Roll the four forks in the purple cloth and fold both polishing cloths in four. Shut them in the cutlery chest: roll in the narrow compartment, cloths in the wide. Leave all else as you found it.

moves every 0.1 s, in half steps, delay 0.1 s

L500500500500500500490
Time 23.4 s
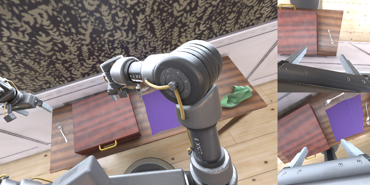C559 R463658336500600500600500508110e514562297 L360647320500600500400500492110e343570259

L495512497500494500500
L487534496500486500476
L479554492500478500500
L471564491500472500476
L468572489500468500500
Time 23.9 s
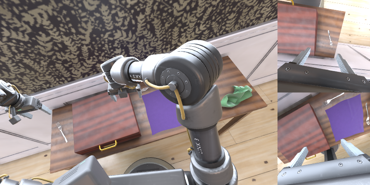C559 R463658336500600500600500508110e514562297 L356656319500600500402500478072e338575260

L466576488500464500483
L468580489500464500500
L468582489500466500488
L469582490502470501500
L473582492502472501496
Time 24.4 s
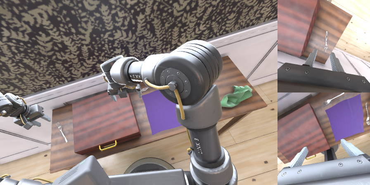C559 R463658336500600500600500508110e514562297 L348676316500600500413500451044e328588261

L481580493500478500500
L487578496500484500500
L493576497
L496576498
L500574500
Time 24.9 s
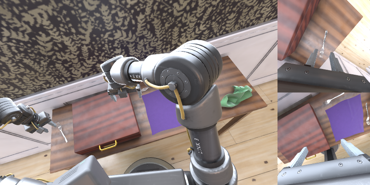C559 R463658336500600500600500508110e514562297 L345696315500600500419500441039e324598265

L500572500
L500566500
L500556500
L501538498
hold
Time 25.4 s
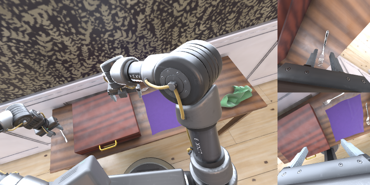C559 R463658336500600500600500508110e514562297 L345712315500600500419500441039e323606270

hold
hold
hold
L499512502500500500496
L499524502500500500490
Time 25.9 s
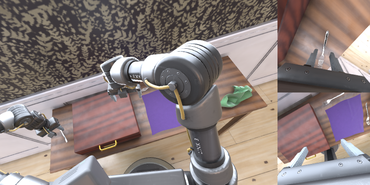C559 R463658336500600500600500508110e514562297 L345713315500600500419500441039e322607271

L499534502
L499534502500498500489
L499532502
L500526500
L500516500
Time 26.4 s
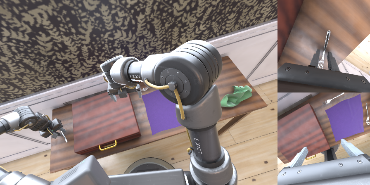C559 R463658336500600500600500508110e514562297 L344721316500600500420500440025e323611274

hold
hold
hold
L500500500500500500474
hold
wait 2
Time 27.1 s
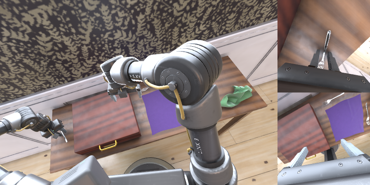C559 R463658336500600500600500508110e514562297 L344722316500600500420500440013e323611275

hold
hold
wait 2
R509500500500500500497 L501468498
R518502500500500500493 L501436498e496472471
R525502499 L502412501
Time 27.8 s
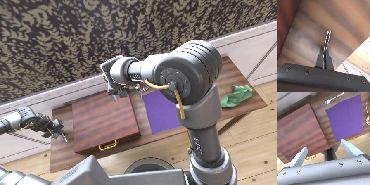C559 R464658336500600500600500508110e515561297 L344718316500600500420500440005e322609272

R528502498500500500490 L502406501
R527502500 L502412501
R527504500500500500497 L500426500
R524504500 L502442501500504500500
R522502500500500500497 L504456500500506500500
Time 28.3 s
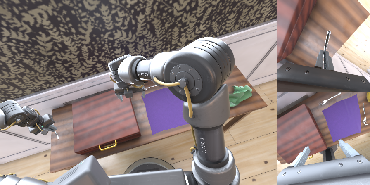C559 R471659336500600500600500508097e520560297 L344697316500600500420500440005e323599264

R521502499 L508466502500508500500
R521502499500500500497e521502503 L513470502497512501500
R522504500e520502505 L518470504500518500500
R521502501500500500497e518500504 L522472504500522500500
R521502499e518500504 L526472506500524500500
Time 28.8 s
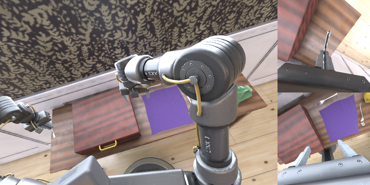C559 R476659336500600500600500508088e525560298 L348688316500600500414500450005e326594264

R519502498500500500497e522502506 L529474505500528500500
R521502499e520502505 L532476507500532500500
R520502501e517500502 L534478507500534500500
R520504501e516502503 L537478507500534500500
R521502499500500500495e520504505 L537480507500536500500
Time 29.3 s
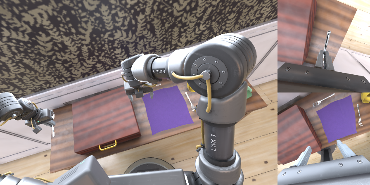C559 R481660336500600500600500508085e530561299 L355682318500600500403500474005e331588267

R519502498e520502505 L539482507500538500500
R520502501500500500497e516502503 L540484508498540499500
R520502501e518502504 L542484509500540500500
R520502501500500500497e520504505 L543484507500540500500
R519502498e518504504 L543484507501538498500
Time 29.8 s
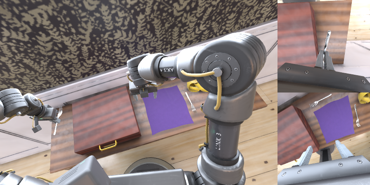C559 R485660336500600500600500508074e535561300 L365678320500600500400500508005e337583271

R521502499e517502502 L543486507501538498500
R521502499e518504504 L543488507500538500500
R520502501500500500494e520506505 L543490507500538500500e520494523
R521504499e518504504 L542490509500536500500e510506525
R521504499500500500497e517502502 L539490507500534500500e506512525
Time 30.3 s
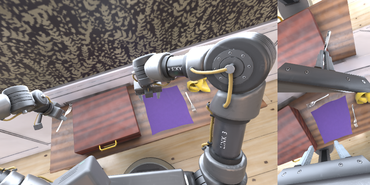C559 R490661336500600500600500508068e540562301 L376675322500600500408500540005e342580276

R519502498e519504502 L539490506500532500500e513504524
R521502499500500500497e524508505 L542492505500532500500e516502523
R524502500e525510508 L547492505500532500500e516506527
R526502501500500500496e526508506 L548492505500534500500e517508530
R525504499e523504502 L551492505500536500500e524500529
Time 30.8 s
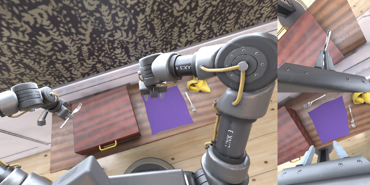C559 R496662336500600500600500508058e546564302 L387673324500600500424500564005e345582283

R525504499501500498496e518500495 L553494505500536500500e531494528
R525504499e505490485 L556492504500536500500e533496529
R527502500500500500497e494480475 L556492503500536500500e528506534
R525502499e486474469 L556494503501536498500e522516537
R525502499500500500496e484476468 L556496503498536499500e514544553
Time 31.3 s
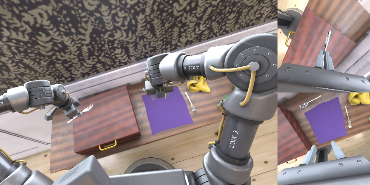C559 R502663336500600500600500508051e547561298 L400671325499600500448499585005e353582291

R523504498e488482474 L552496503498532499500e507578570
R519502498500502500500e493488481 L539496503501524498500e501584563
R512502499 L519498502501514498500e498554537
hold
hold
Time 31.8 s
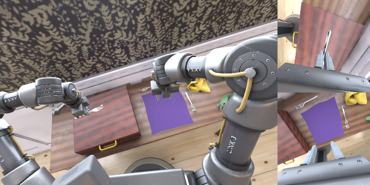C559 R507663336500600500600500507047e545558294 L410670326501600500467500594005e353596302

hold
hold
hold
hold
B500500496
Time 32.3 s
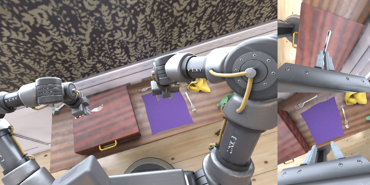C559 R507664335500600500600500507047e545558294 L410670326501600500467500594005e353596302

B500500490
B500500483
B500500476
B500500469
R503500499 L503500499 B500500462
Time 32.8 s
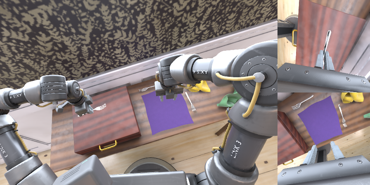C559 R513663333500600500600500501047e550558288 L416670329501600500472500596005e359596310

B500500456
B500500450
B500500445
B500500440
B500500434
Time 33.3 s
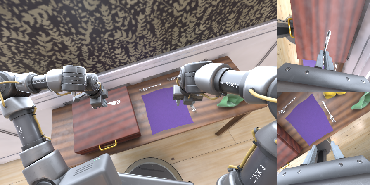C559 R533664323500600500599500483047e562558272 L436670337501600500490500600005e378596330

B500500430
R503500499 L502498501 B500500426
B500500423
B500500421
R499498497 B500500418
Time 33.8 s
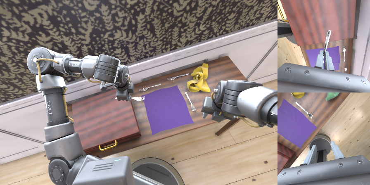C559 R558664303500600500590500457047e572558244 L469670342501600499518500598005e412596352

L501500498 B500500417
B500500415
B500500415
B500500415
B500500416
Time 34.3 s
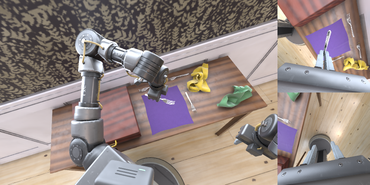C559 R579663271500600500572500431047e574558211 L507670337500600499547500588005e456596363

B500500417
B500500419
R500500500 B500500423
B500500427
B500500428
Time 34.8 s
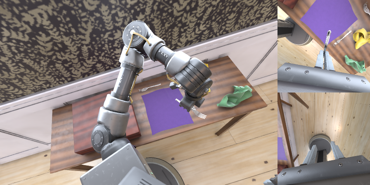C559 R589663236500600500548500413047e566558181 L539670320500600499572500570005e498596361

B500500433
B500500438
B500500443
L497500501 B500500449
B500500454
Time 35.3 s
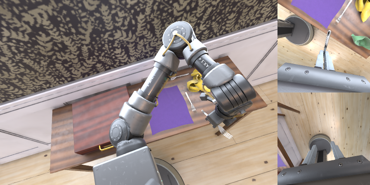C559 R589663208500600500526500404047e554558161 L560670301500600499586500551005e529596352

R499500502 B500500461
B500500468
B500500474
B500500480
B500500488
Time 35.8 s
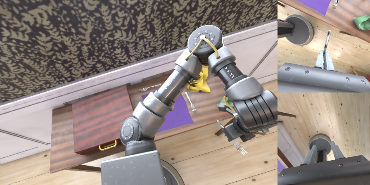C559 R586663193500600500514500401047e547558152 L570670289500600499592500539005e544596344

R501500503 L499498502 B500500495
B505500499
B516500500
B528500500
B539500500
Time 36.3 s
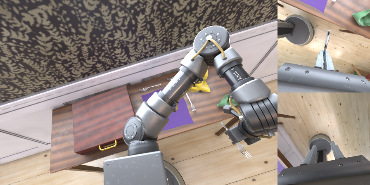C559 R589663192501600500512500401047e552558152 L574670288501600499593500538005e551596344

L506504501 B549500500
B557500501
B561500500
B564500500
B564500500
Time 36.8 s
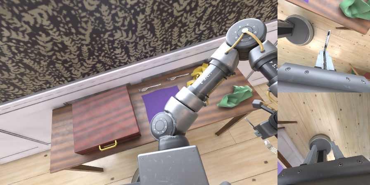C559 R619664196500600500512500401047e583558156 L604670292500600499593500538005e581596348

B563500500
B559500499
B552500500
B543500500
R494496499 B533500500
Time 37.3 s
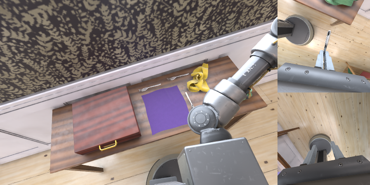C559 R650664200500600500512500401047e612558160 L635670296500600499593501538005e611596352

B521500500
L496498500501500498500 B510500500
B502500502
B499500508
B499500515
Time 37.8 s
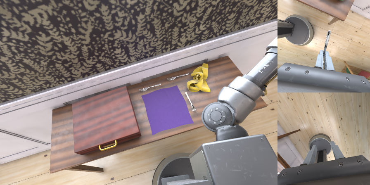C559 R657663201500600500513500401047e618558161 L642670298500600500592500538005e615596353

L500500500 B500500522
B500500528
R501500503 L499500502 B500500534
B500500540
B500500545
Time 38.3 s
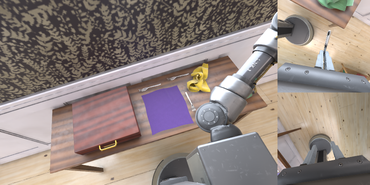C559 R660663213500600500522500403047e626558170 L635670307500600500588500547005e601596361

B500500551
B500500555
B500500561
B500500565
L497498501500498500500 B500500570
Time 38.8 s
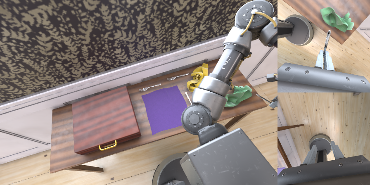C559 R661663238500600500542500409047e637558189 L618670325500600500576500564005e572596370

R499500502 B500500572
R499500502 B500500576
B500500578
B500500581
B500500583
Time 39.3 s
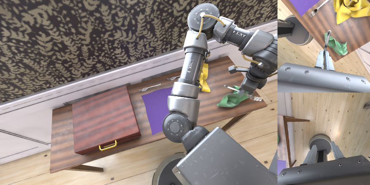C559 R655664271500600500566500425047e645558218 L588670342500600500555500584005e531596373

B500500585
B500500585
B500500586
B500500586
B500500586
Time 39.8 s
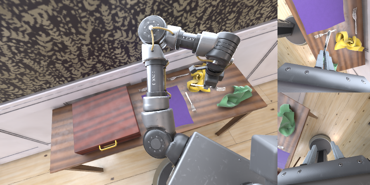C559 R636663304500600500586500449047e644558252 L551670351500600500526500597005e487596362

B500500584
B500500582
B500500580
B500500579
B500500574
